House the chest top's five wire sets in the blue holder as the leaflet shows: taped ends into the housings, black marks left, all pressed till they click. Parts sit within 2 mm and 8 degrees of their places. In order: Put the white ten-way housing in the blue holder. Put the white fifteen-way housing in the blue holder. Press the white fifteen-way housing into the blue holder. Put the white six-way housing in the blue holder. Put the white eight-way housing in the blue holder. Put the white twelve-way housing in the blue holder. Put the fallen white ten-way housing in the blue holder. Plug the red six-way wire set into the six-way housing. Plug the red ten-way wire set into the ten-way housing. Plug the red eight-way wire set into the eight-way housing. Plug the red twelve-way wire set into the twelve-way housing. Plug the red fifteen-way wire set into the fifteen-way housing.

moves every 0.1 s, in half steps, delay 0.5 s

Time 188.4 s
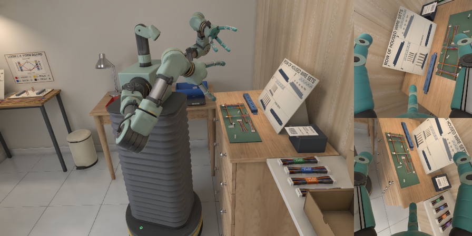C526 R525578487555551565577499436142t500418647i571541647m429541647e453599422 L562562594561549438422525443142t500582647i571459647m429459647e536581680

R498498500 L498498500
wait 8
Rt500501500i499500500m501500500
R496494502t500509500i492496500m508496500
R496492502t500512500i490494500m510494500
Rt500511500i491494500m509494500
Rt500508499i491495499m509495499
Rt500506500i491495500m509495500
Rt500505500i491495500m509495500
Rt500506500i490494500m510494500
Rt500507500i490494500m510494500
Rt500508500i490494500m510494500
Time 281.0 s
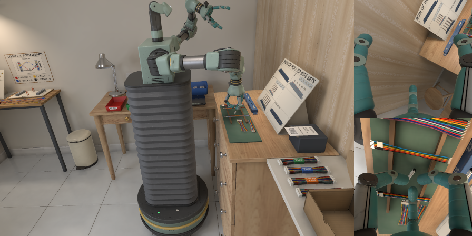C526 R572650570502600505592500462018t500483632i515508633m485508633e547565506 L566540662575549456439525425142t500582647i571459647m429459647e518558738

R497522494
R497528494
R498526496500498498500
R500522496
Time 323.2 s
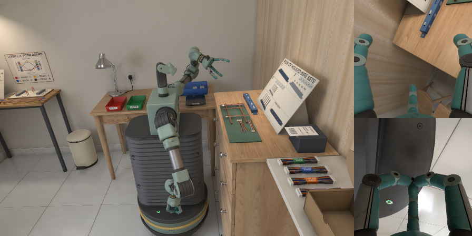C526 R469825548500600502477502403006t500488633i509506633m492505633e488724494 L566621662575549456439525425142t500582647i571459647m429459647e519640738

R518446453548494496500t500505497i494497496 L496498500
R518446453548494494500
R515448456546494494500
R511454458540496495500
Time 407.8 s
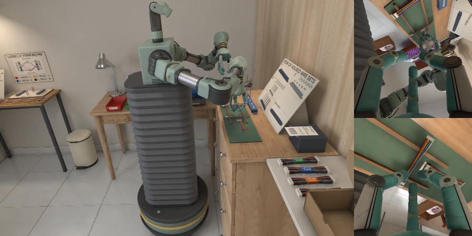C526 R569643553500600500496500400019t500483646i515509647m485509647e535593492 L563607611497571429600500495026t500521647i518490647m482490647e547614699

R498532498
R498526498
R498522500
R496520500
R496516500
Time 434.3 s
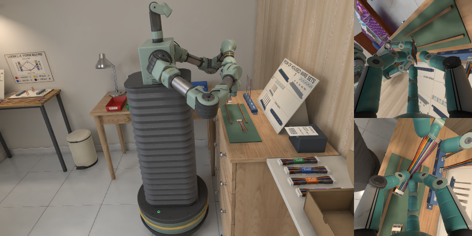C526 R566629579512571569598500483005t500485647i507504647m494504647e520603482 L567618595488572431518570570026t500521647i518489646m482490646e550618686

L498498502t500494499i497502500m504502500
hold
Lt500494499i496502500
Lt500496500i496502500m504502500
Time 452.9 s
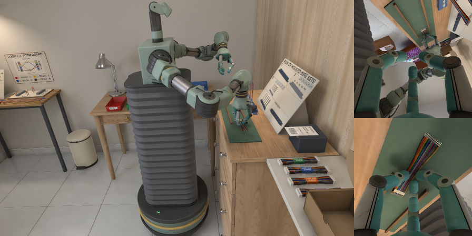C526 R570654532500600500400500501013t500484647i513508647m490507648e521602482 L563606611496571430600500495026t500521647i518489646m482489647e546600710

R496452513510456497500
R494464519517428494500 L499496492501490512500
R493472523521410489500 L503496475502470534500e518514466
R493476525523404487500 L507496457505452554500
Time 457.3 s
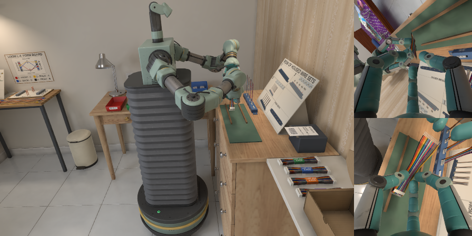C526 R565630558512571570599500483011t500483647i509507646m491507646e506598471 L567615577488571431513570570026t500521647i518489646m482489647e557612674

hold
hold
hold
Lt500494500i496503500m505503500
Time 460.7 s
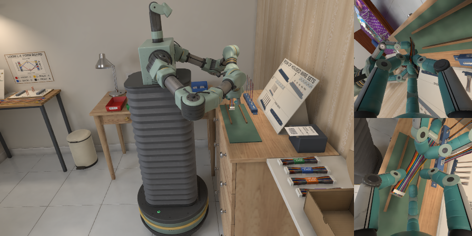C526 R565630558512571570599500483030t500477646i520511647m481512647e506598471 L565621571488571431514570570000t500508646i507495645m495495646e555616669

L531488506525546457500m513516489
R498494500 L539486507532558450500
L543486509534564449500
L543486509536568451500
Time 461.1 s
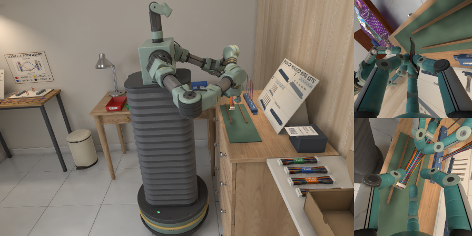C526 R564624552512571570599500483030t500477646i520511647m480512647e503594469 L565621571488571431514570570000t500508647i507496645m495496646e555616669

R499508508495504505500 L541486507537570455500
R504528516486510514500 L541486507537572459500
R509554527473516526500 L541486507536574463500
R517578538462524535500 L543486509536576467500
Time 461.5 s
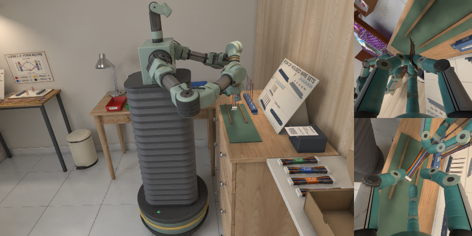C526 R564621550512571570599500483030t500477646i520511647m480512647e501592468 L570621571490582443544555571000t500508647i507496645m495496646e560605667

R524590545458528537500 L543488509539578473500t500482489i488513490m512516488
R529592551464526531500 L543488509539578477500
R530582547472518520500 L545490506538574481500
R527568541485510510500 L551492504532564486500
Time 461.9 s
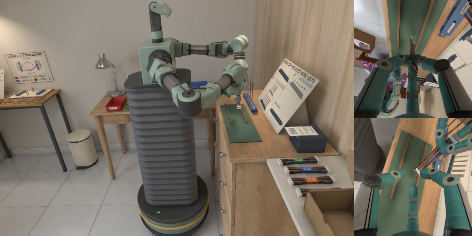C526 R564624551511574567598503481030t500477646i520511647m480512647e502592468 L577619573493593464579527555000t500508647i507496645m495496646e565585661

R520546530 L557496501523546491500
R510526519 L561498500
L553502501506512497500t500481489i489512491m511516489
L533500504
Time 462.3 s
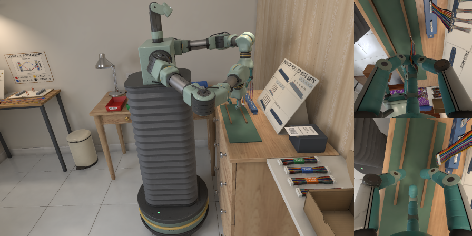C526 R568638557503587549593516466030t500477646i520511647m480512647e516596476 L585618574496599487598506520000t500508647i507496645m495496646e565569651

hold
hold
hold
hold
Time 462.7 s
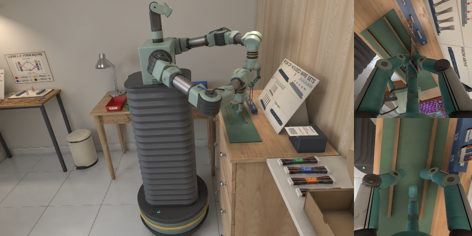C526 R571646561502589545591517462030t500477646i520511647m480512647e523600483 L594618575499600500600501496000t500508647i507496645m495496646e562561639

L500504502498498496500
L502508502497498492500
L502512502497496492500t500481488i490513491m510516489
L500510502497498494500
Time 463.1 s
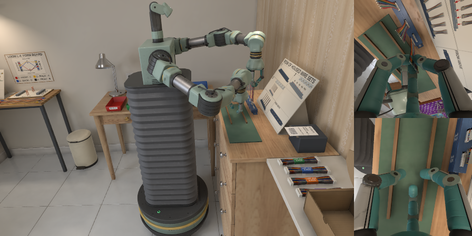C526 R571646562502589545591517462030t500477646i520511647m480512647e523600483 L597618575500600501600500495000t500508647i507496645m495496646e562561636

L498510502
L496508502
L496508502i490513492m509517490
L496506502
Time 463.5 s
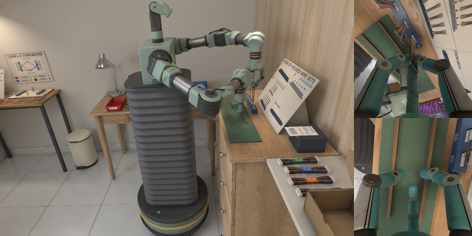C526 R571646562502589545591517462030t500477646i520511647m480512647e523600483 L598619575502600500600498496000t500508647i507496645m495496646e562561637

L497506504
L497504504
L497504504
L496506502
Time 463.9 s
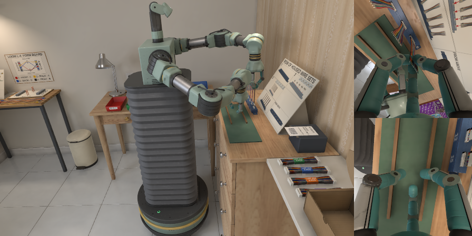C526 R571646562502589545591517462030t500477646i520511647m480512647e523600483 L598621574504600499600496496000t500508647i507496645m495496646e562563638

hold
L498506502
hold
Lt500480488i492513492m509516491
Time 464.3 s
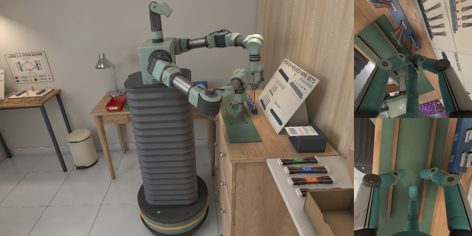C526 R571646562502589545591517462030t500477646i520511647m480512647e523600483 L598622574504600499600496496000t500508647i507496645m494497646e563563638

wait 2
L497498504
L497492504
L495490505
L495490507
L493494507
L493498507
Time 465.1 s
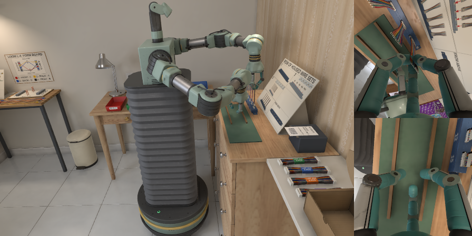C526 R571646562502589545591517462030t500477646i520511647m480512647e523600483 L598622574504600499600496496000t500508647i507496645m495496646e563564638

L495502505
L496504502
L498504502
L496504502
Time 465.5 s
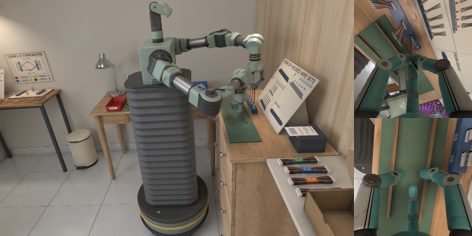C526 R571646562502589545591517462030t500477646i520511647m480512647e523600483 L598621575504600499600496496000t500508647i507496645m494496646e563563638

L496504502
L496506502
hold
hold
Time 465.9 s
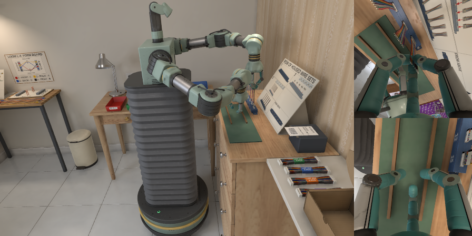C526 R571646562502589545591517462030t500477646i520511647m480512647e523600483 L598622575504600499600496496000t500508647i507496645m494496646e563563639

L499498504
L499490504
L498488502
hold
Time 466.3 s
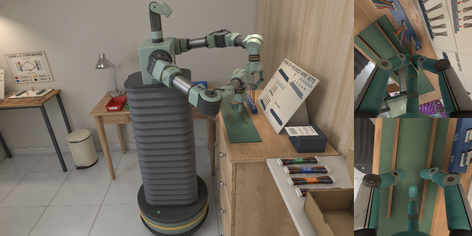C526 R571646562502589545591517462030t500477646i520511647m480512647e523600483 L598622575504600499600496496000t500508647i507496645m494497646e563564639

L496494500
L494498501
L496502502t500479487
L496504502
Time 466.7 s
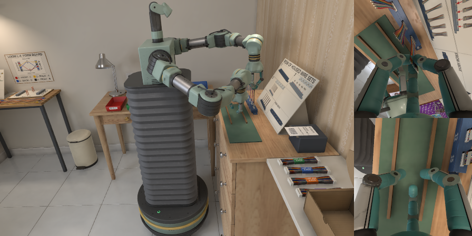C526 R571646562502589545591517462030t500477646i520511647m480512647e523600483 L598622575504600499600496496000t500508647i507496645m494496646e563563639

L498506502
L496506502
L496504502
L497504504
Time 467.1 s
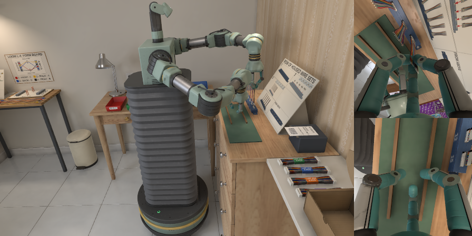C526 R571646562502589545591517462030t500477646i520511647m480512647e523600483 L598621575504600499600496496000t500508647i507496645m494496646e563563638

hold
hold
hold
hold
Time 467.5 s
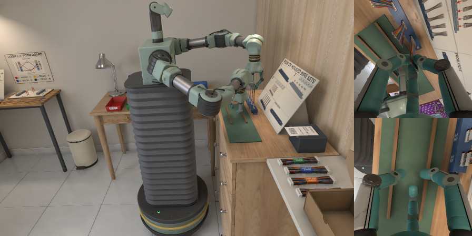C526 R571646562502589545591517462030t500477646i520511647m480512647e523600483 L598622575503600499600497496000t500508647i507496645m494496646e563564638

L496502502t500469477i484517485m518519483e501514490
L496508502t500467475i481519482m520521480
L496512502t500470478m521521479
L496516502
L499520504
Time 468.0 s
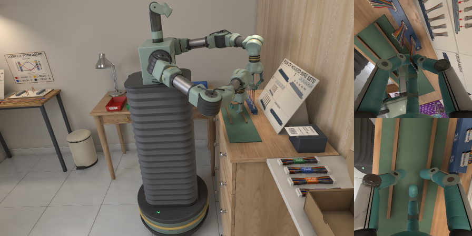C526 R571646562502589545591517462030t500477646i520511647m480512647e523600483 L598623575504600499600496496000t500508647i507496645m494496646e563564638

L499524504m520522480
L499524504
L499524504t500474482i473515476m528517474
L499524504
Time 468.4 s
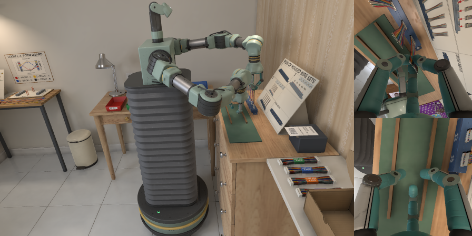C526 R571646562502589545591517462030t500477646i520511647m480512647e523600483 L598623575504600499600496496000t500508646i507496645m495496646e563565638

L499522504
L499512504t500475484
L499504504i474517477
L499494504
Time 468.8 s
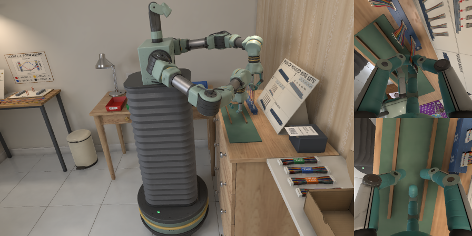C526 R571646562503589545591517462030t500477646i520511647m480512647e523600483 L597624575504600498600496496000t500508646i507496645m495496645e563566638

L496486502
L496486502t500475483
hold
hold
hold
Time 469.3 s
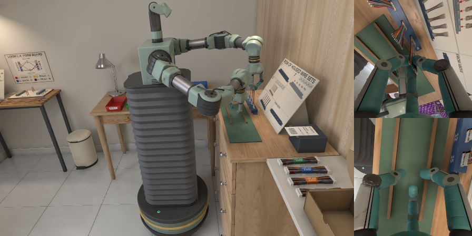C526 R571646562502589545591517462030t500477646i520511647m480512647e523600483 L598624575504600499600496496000t500507646i506495644m496495645e563566638

R486480484504500500500t500492500i507504500m493504500 Lt500486492i485509490m515510489
R477462463510500499500t500483500i515508500m485508500 Lt500499500i499500500m501500500
R466442440516500498500t500483500i515509500m485508500 L494488503t500501500i501499500m499499500
R459432427520500500500 L494488503t500502499i502499499m498499499
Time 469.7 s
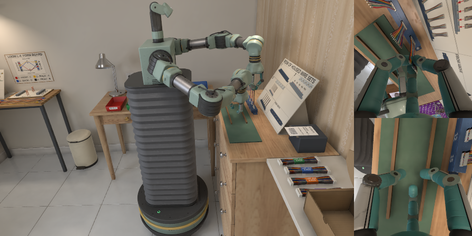C526 R572647562502589545591517462030t500477646i520511647m480512647e523600483 L598623575503600499600497496000t500507646i506495645m496495645e563565638

R456426421522500499500 L494490503t500503499i503499499m498499499
R456424421522500499500 L497490504t500508499i507497500m493497499
R461432430520500500500 L499476504t500518500i515493502m485493501
R467442442516498500500 L499456504t500523500i521489501m478490501
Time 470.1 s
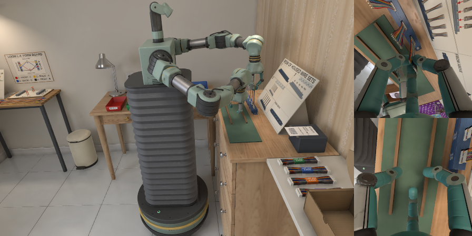C526 R570643558503588548591518463051t500466647i528516647m472516647e521599481 L598623575503600499600496496001t500508647i507494646m495494647e563565639

R477462463 L495440507498500500500t500524500i523488501m477489501
R488478481506500499500 L488434514494500501500t500515500i515492500m483492500
L474442532480500499500
L458450552464500499500
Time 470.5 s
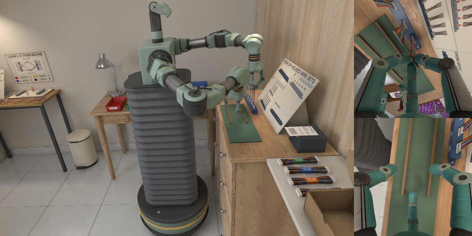C526 R563632546503582558591521465067t500459647i536521647m465520647e508594471 L597621575504600499600496496012t500514646i512492645m491492645e563564638

R499496504500500500500 L443456574447498497500
L429458590437498496500
L423458594433498496500
Re504500501 L421460595431498497500e472612691
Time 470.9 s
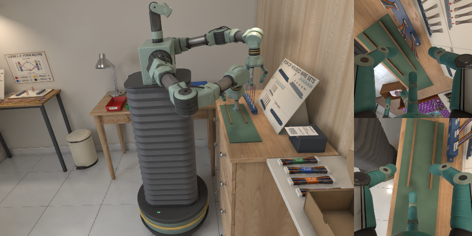C526 R560626540503578562591523467067t500459647i536521647m465520647e499589467 L597613575504600497600496496063t500540646i534480646m467481647e562559639

L428464582439498498500
L440472568449498498500
L460480547466500498500
L477488527
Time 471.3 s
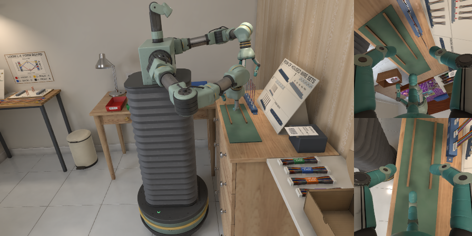C526 R560626540503578563591523466067t500459647i536521647m465520647e499589466 L589606585506595471600493498066t500541646i536479646m464479646e565563664

hold
hold
hold
hold
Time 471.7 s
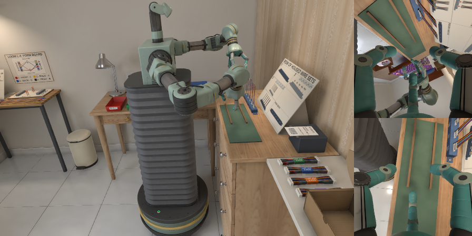C526 R560626540503578563591523466067t500459647i536521647m465520647e498589466 L578600596509581442600491502066t500541646i536479646m464479646e560579692

hold
hold
hold
hold
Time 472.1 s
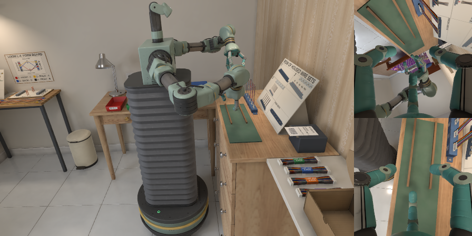C526 R560626540503578563591523466067t500459647i536521647m465520647e499589466 L576600598509578438600491502066t500541646i536479646m464479646e557583697

hold
hold
hold
hold
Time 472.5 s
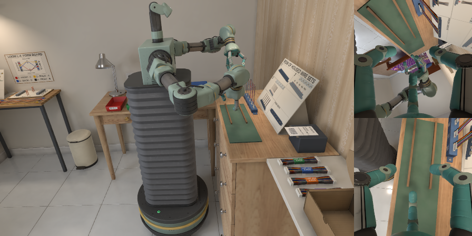C526 R560626540503578563591523466067t500459647i536521647m465520647e499589466 L576600598508578438600491502066t500541646i536479646m464479646e557583697

hold
hold
hold
